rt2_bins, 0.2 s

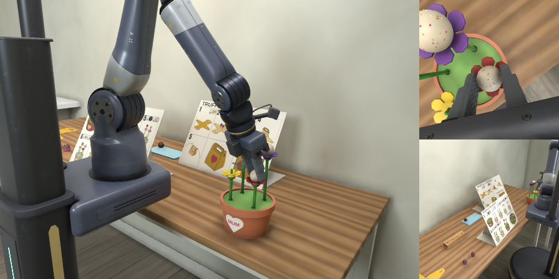R 237 -317 183, 35 -15 -92, -39 -92 1, 30. Base. Camera -422 -689 475, 75 60 -27, 63 -78 2

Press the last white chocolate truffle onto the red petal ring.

0 128 128 130 128 128 128 209 128 128 128
